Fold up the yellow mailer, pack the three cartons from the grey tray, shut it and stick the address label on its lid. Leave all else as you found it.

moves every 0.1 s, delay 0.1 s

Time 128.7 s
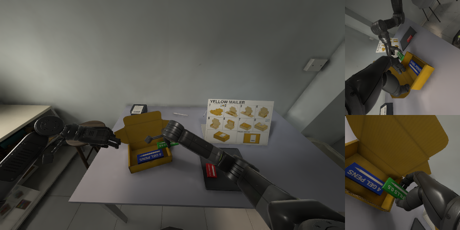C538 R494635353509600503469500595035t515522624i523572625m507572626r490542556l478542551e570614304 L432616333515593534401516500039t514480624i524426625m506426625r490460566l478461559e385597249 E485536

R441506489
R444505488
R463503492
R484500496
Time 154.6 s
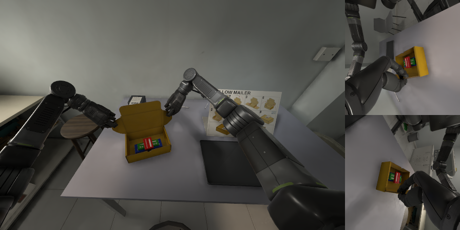C541 R501606374452584525474514404000t514539623i522549625m506556623r490540558l479540553e565572322 L430606350523584549421486560000t515462623i524452625m507444623r490459557l478459551e399584272 E485536

R503502478498513508500i495483491m499489494r500501499l500501499 L511503481503487493500r500498499
R502502473499518509500 L515503478504482492500
R498501475499520508500 L517501481504480493500e484525467
R494501479500520507500r499501499l500501499 L517501486504480494500
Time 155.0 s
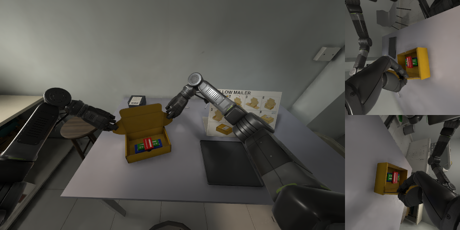C541 R502607368450581531460510409000t515538623i524548625m506555623r490541557l478541552e577579318 L433607345521581555413490548000t515462623i524452624m507445623r490457556l478458551e395592264 E485536

R492502482499520507500e530514484 L517502489504480493500i493518490m499507496
R492502484499520508500m499492496r499501499 L516502492504480493500
R492502485499520508500 L516502493504480493500
R491501486499520508500i494482490m500494497 L516501494504480493500i493520490m499505498
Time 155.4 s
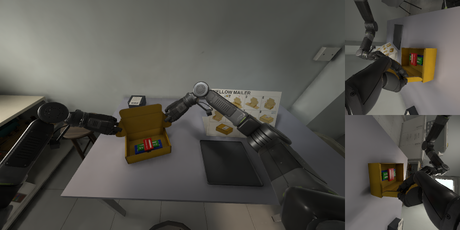C541 R500608362453577543437505423000t516538623i524549625m506553622r490542556l478542551e590585312 L438608342511577563403495524000t516462623i524451625m506447622r490457556l478458551e391599253 E485536

R491501487499519508500 L515501495504481492500
R491501489498518510500 L515501496504482490500i493522488m500504498
R490502490497517512500 L514502498504483488500
R490502491496516513500 L513502498505484487500
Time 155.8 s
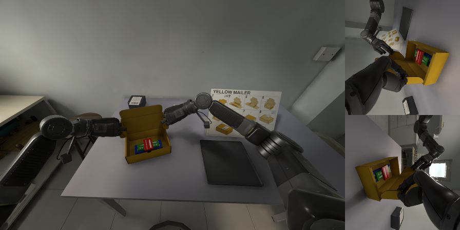C541 R497608358458574553419496441000t517539623i524550625m506552622r490542556l478542551e597589307 L442608340502573568400504498000t516461623i524451625m505447622r490457556l478458551e390605246 E485536

R491503491497514513500t502529485i494479489m499495497r500501500 L512503498506486488500
R495507490502509511500 L510507495508491493500
R499511489506504508500 L507510492509496497500
R502514489509500506500 L505514489510499501500
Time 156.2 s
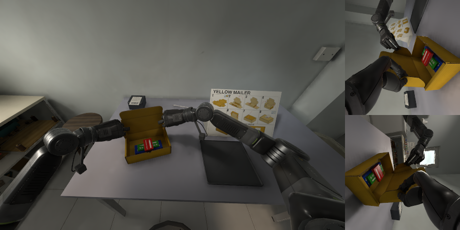C541 R494609356457569558412481457000t516540622i523551626m506553623r490543556l478542551e601594302 L446609340499568573404519481000t516461623i523450625m506447622r490457556l478458551e393612239 E485536

R503515490509499505500 L503515490510500502500
R502515492509499504500t502527486i495477488 L503515492509500502500
R502514495508500503500 L501513495508500502500
R501513497507500502500 L501512497507500502500i493524487m499504498
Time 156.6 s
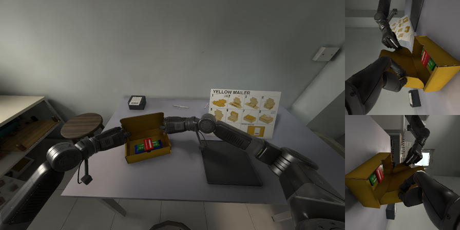C541 R495613353452558566413479455000t516540622i523552626m506553623r490543556l478542551e605598296 L447614337498558581404520483000t516461622i523450626m506447622r490457556l478458551e393616231 E485536

R501512497506500502500 L501512497507500502500
R501513497506500502500 L502512497507500501500
R501512498506501502500 L501511497506500501500
R500509499 L501509498504500501500
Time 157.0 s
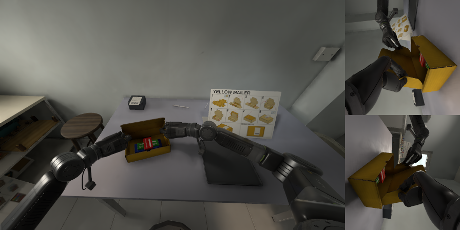C541 R496617351450550571414480454000t515541622i523551626m506553623r490543556l478542551e607600292 L447617336496550587403520484000t516461622i524450626m506447622r490457556l478458551e394618225 E485536

R499506500502500500500 L500505500
R499503501
hold
hold
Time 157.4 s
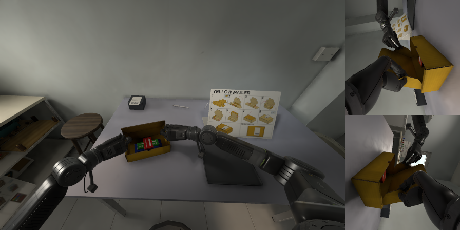C541 R496618351450546573414480453000t515541622i523551626m506554623r490543556l478542551e608601291 L447619335496546589403520485000t515461622i524450626m506447622r490457556l478458551e394619223 E485536

R500503497 L502502497
R502503492t502526487i494477487m500494497 L503502492
R503502488 L505501488t505472486i492525486m500504499
R503501487t502520491i496482491m500496498 L505500487
